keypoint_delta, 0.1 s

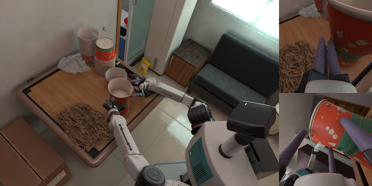R 73 1072 846, -72 -41 -56, -69 46 56, 105. L -53 1113 747, -28 39 88, 92 -13 36, 12. Camera 1278, 11 79 60, 99 -14 0

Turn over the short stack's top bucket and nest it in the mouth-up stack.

R502500501496503503503499498 L498500499504500501496501498
